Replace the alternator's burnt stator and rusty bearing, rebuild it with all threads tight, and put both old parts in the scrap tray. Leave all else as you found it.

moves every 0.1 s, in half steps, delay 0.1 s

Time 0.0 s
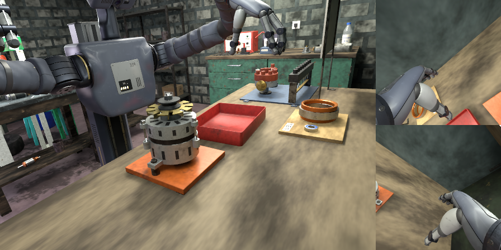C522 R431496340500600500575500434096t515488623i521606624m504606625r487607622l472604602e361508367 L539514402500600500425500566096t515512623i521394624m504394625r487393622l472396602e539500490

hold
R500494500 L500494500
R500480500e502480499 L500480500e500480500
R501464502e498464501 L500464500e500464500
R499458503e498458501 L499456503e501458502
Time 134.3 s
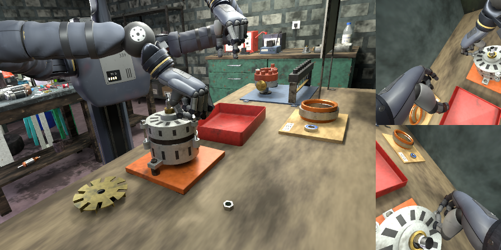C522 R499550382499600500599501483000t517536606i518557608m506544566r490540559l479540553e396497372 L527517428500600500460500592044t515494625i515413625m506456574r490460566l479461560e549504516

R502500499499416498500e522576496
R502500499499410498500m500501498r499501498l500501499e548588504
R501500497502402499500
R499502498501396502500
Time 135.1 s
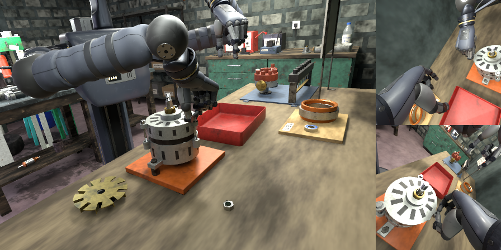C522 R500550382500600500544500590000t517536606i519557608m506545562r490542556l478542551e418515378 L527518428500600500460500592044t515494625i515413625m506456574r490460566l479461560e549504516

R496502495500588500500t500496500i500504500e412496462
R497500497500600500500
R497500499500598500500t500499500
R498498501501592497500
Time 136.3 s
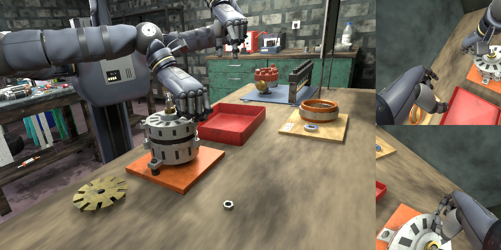C522 R498550382500600500569500428005t517532606i518561608m506543573r490540564l479539558e404501374 L527517428500600500460500592044t515494625i515413625m506456574r490460566l479461560e549504516

R499500503500610500500m500500501
R499502504501610502500e589480553
R499502504501610504500e588452568
R499500504499606503500i500497500e582448575
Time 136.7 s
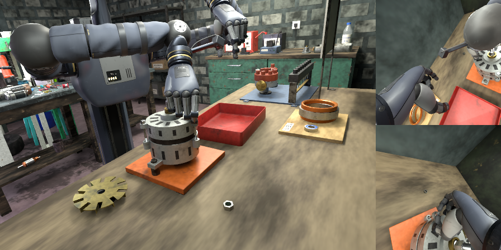C522 R498551382501600501495501400005t517532607i518561608m506544574r490540566l478539559e422499383 L527517428500600500460500592044t515494625i515413625m506456574r490460566l479461560e549504516

R501498504498572501500i500494500e553470553
R501496502500524500500
R497500497502468499500
R497500497502420499500t501503498i501497497e445472465
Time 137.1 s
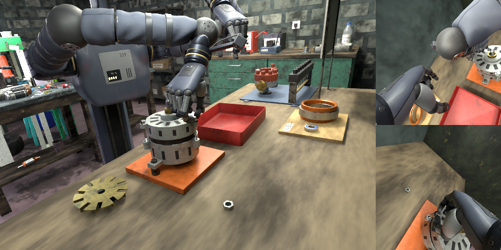C522 R498550383500600499446500416004t517532607i518558609m507543574r490540566l478539559e433492393 L527517428500600500460500592044t515494625i515413625m506456574r490460566l479461560e549504516

R499498498500398500500t501507497i501494496m500500497r500500498l501501498
R500498500500392500500t501511495i502491494r500500497
R499498498500390500500t500511495i502490494m500500497r500500497l501500497e412498451
R499500498500390500500t500511495i502489494m500500497r500500497l500500498
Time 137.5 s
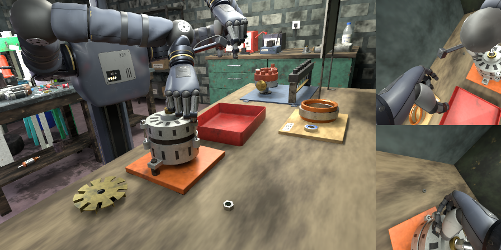C522 R498550382500600500511500401000t518535606i519556608m507543572r490540564l479540558e419488384 L527517428500600500460500592044t515494625i515413625m506456574r490460566l479461560e549504516

R499500498500394500500m500500497r500500497l500500498e415520458
R499500498502396499500m500500497r500500497l500500498
R499500498501404497500m500500497r500500497l501501498e438520476
R499500498501412497500
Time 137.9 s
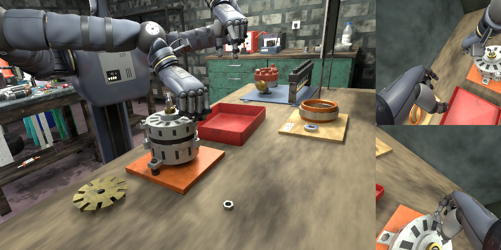C522 R499550382499600500580501440000t517536606i519556608m507544568r490540561l479540555e402491375 L527517428500600500460500592044t515494625i515413625m506456574r490460566l479461560e549504516

R499500498500418500500m500500497r500501497l500501498
R499500498500422500500
R499500498502422499500e505564490
R501500497502420499500i503488493m500501498r500501499l500501498e521582494
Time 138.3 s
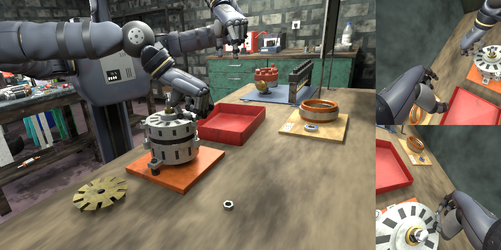C522 R499550382499600499600501498000t517536606i519556608m507544565r490541557l478541552e396498372 L527517428500600500460500592044t515494625i515413625m506456574r490460566l479461560e549504516

R501500497502412499500e546596503
R499500498502404499500
R499502498503398501500t502510494r499501499
R499500498501400502500
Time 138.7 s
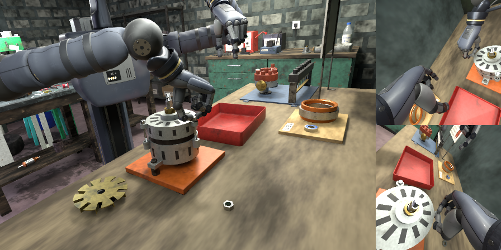C522 R499550382500600499580500560000t517536606i518556608m507545563r490542556l478542551e405514373 L527517428500600500460500592044t515494625i515413625m506456574r490460566l479461560e549504516

R499500498502436499500
R497500499502476499500
hold
hold
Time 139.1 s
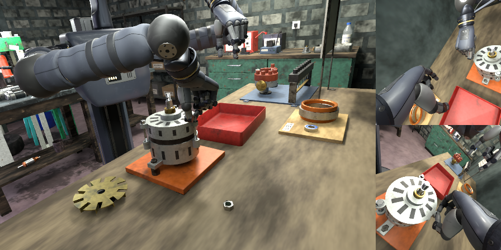C522 R500550382501600500543500590000t518536606i518556608m507545563r490542556l478542551e418515379 L527517428500600500460500592044t515494625i515413625m506456574r490460566l479461560e549504516

R497500497501502502500t501507496i502491495
R497500497501510502500t500503499i500497499
R496502495501546502500t500499500i500501500
R496502495501586502500t500498500i500502500
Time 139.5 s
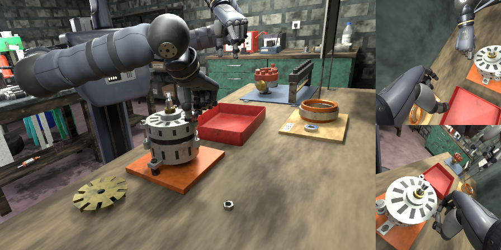C522 R500550382500600499545500589000t518536606i519556608m507545563r490542556l478542551e417515378 L527517428500600500460500592044t515494625i515413625m506456574r490460566l479461560e549504516

R496502495502600499500t500496501i499503500
R497500497502598499500t500496500i499503500e423482475
R497500499502594499500t500499500
R498500501502590499500
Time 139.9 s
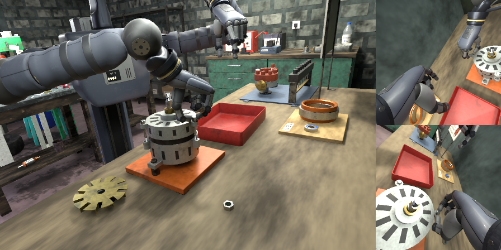C522 R499550381499600499591501542005t518532607i518560609m507545563r490542556l478542551e401514372 L527517428500600500460500592044t515494625i515413625m506456574r490460566l479461560e549504516

R496500501502588499500i500501500m500499503r500499502l500499502
R496500501502590499500m500499507r500499504l500499503
R498500501499592498500i500501499m500498507r501497505l501498506
R501500502500598500500m500500506r500499506l501499503
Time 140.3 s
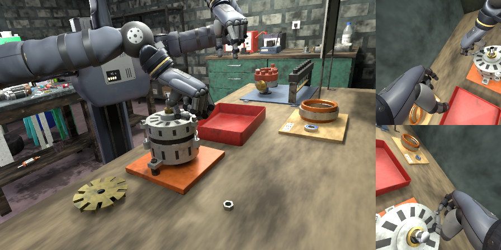C522 R498550382499600500597501476005t518533606i518561609m507543566r490541558l478541552e396507371 L527517428500600500460500592044t515494625i515413625m506456574r490460566l479461560e549504516

R501500502500604500500m500501505
R501498502500608500500r500501503l500500502
R501500502500610500500r500500502
R499500504501610502500r500500502e593488545
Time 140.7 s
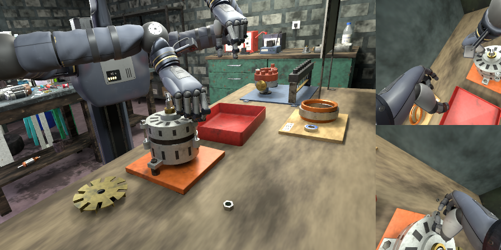C522 R498550382501600500554500416005t518533606i518562608m507544573r490540564l478540556e408503375 L527517428500600500460500592044t515494625i515413625m506456574r490460566l479461560e549504516

R499502504501610502500l500500502e592468556
R499500504501610502500r500500501e586444567
R499500504501606502500i500498500l501499502e580444573
R501496502501572502500i501495500e554466555
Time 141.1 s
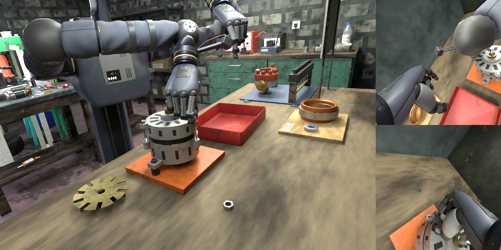C522 R498551382501600500474500403006t518532606i518562608m507544574r490540566l478540559e427496386 L527517428500600500460500592044t515494625i515413625m506456574r490460566l479461560e549504516

R500498500500526500500
R497500499500468500500i501495500
R497500497500420500500i500499500
R499498498500396500500t500504498i500497498m499500499r500500499l500500499e425476452
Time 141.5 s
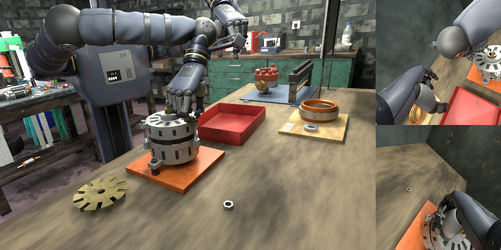C522 R498550383500600500454500411003t518533606i519558608m507544574r490540566l479539560e431491392 L527517428500600500460500592044t515494625i515413625m506456574r490460566l479461560e549504516

R499498498500392500500t501508496i501494496m500500497r500500497l500500497
R499500498500392500500t501512494i502491494l501500497e410494452
R499500498500392500500t501510496m500500497r500500497
R501500497500394500500t501510496i502490494m500500497r500500497l501501497
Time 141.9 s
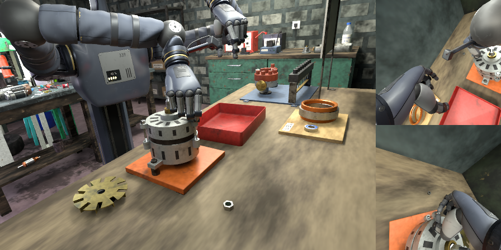C522 R498550382500600500532500405000t518535605i519557607m507544571r490540564l479539557e414488381 L527517428500600500460500592044t515494625i515413625m506456574r490460566l479461560e549504516

R502500499502396499500t500510496i501489494m500500497e426526467
R502500499502404499500m500500497r500500497l500500498e441516479
R502502499500414500500m500500497r500500497l500500498
R501502497500418500500
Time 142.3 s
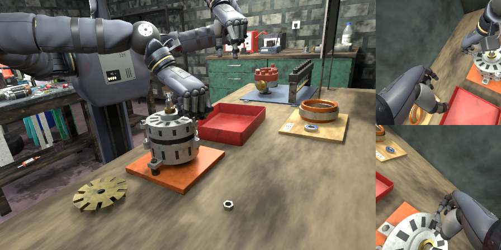C522 R499550382499600500589501455000t519536606i518557608m507544568r490540561l479540555e399492374 L527517428500600500460500592044t515494625i515413625m506456574r490460566l479461560e549504516

R501502497502420499500m500500497r500501498l500501498
R501502497500420500500e503560490
R502502499500416500500e524584496
R502502499500410500500m500501498r500501499l500501499e551598505 Le501500502
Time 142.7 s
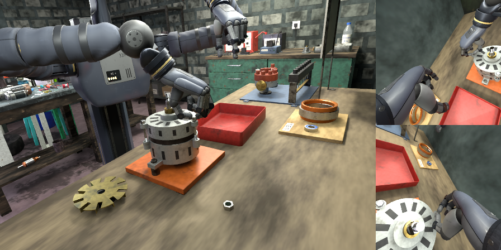C522 R499550382500600500599500514000t519536606i518557608m507544564r490541558l479540552e396502372 L527517428500600500460500592044t515494625i515413625m506456574r490460566l479461560e549504516

R501502497501404502500
R501502497501396502500
R500502500501402502500t500507496i502491495
R500502500503442501500t500502499i501497499
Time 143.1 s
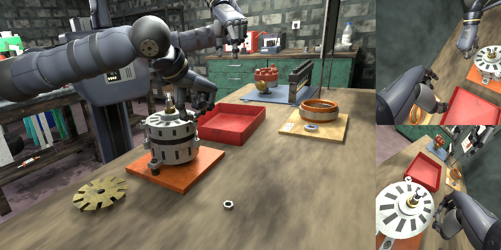C522 R500550382500600499565501576000t519536606i519557608m507545562r490541557l478541551e411515375 L527517428500600500460500592044t515494625i515413625m506456574r490460566l479461560e549504516

R499502498503490501500t500499500i500501500m500500501
R497502497500546500500t500497500i499503500
R497502497498588501500t500496501i499504500
R495502498501600502500t500497500e409490467
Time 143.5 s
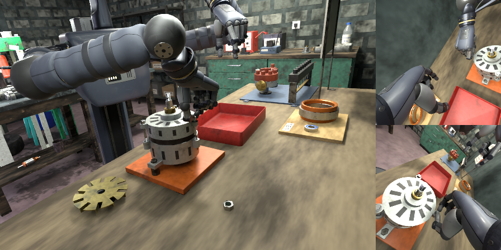C522 R500550382500600500557500582002t519535606i519559608m507545563r490541557l478541551e414516377 L527517428500600500460500592044t515494625i515413625m506456574r490460566l479461560e549504516

R496500499502596499500t500499500
R497498503500592500500
R499500503500588500500m500499501r500499502l500499501
R498500501502588499500t499500500m500499505
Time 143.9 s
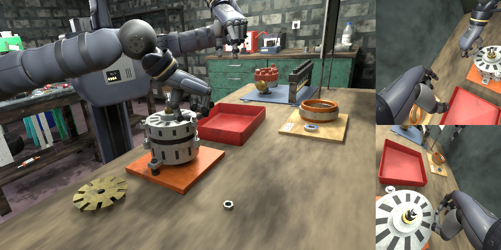C522 R499550381499600499597501524006t519533606i518561608m507545563r490541557l478541551e398512371 L527517428500600500460500592044t515494625i515413625m506456574r490460566l479461560e549504516

R498500501502590499500m500498507r500499505l500498505e503482501
R498498501500592500500m500499507l500499504
R499500503500598500500m500500506
R499500503500604500500r500500502l501500502e565476521
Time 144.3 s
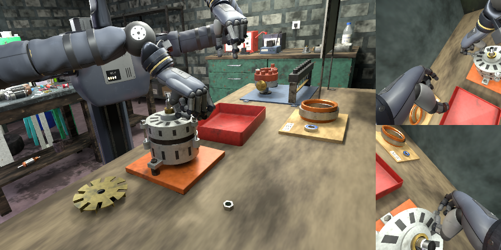C522 R498550382500600500591501458004t518533606i518561608m507543570r491540562l478539555e398507371 L527517428500600500460500592044t515494625i515413625m506456574r490460566l479461560e549504516

R501500502500608500500r500500502
R501500502498610501500l500500502e590486538
R499500504499610503500r500500502l500500502e595488546
R499500504501610502500e591464557
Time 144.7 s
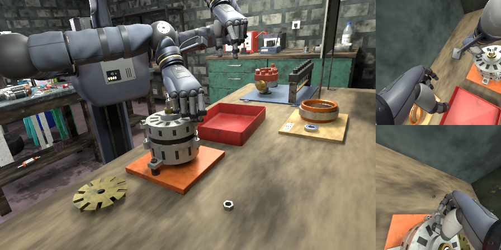C522 R498550382501600500533500406005t518533606i518561608m507543574r491540564l479539558e413504377 L527517428500600500460500592044t515494625i515413625m506456574r490460566l479461560e549504516

R499502504501610502500t499500500r499500502e586440569
R499498504501606502500t499503500i500496499l500500501e580444573
R501496502501568502500t499500500i501494499e551466552
R500498500500520500500t500499500i501495500e516476522
